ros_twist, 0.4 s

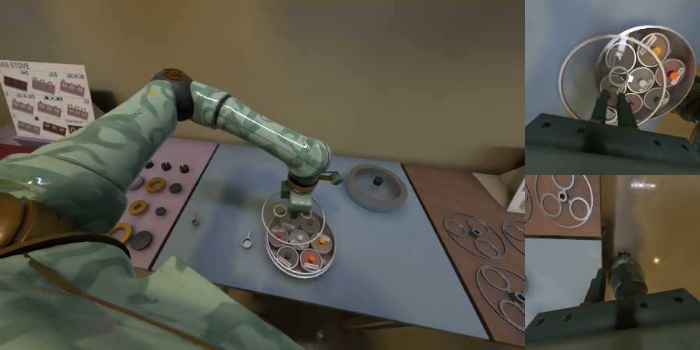R 345 -402 182, -1 0 -100, -82 -57 1, 25. L 410 98 104, 0 1 -100, -92 -40 -1, 17. Base. Camera 128 40 552, 59 34 -73, 50 -87 0

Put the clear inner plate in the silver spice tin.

right_twist: {linear: {x: 0.000, y: 0.000, z: 0.000}, angular: {x: 0.00, y: 0.00, z: 0.00}}
right_gripper: {position: 0.025}
left_twist: {linear: {x: -0.088, y: -0.092, z: -0.018}, angular: {x: -0.01, y: -0.02, z: -0.02}}
left_gripper: {position: 0.000}
cmd_vel: {linear: {x: 0.000, y: 0.000}, angular: {z: 0.000}}
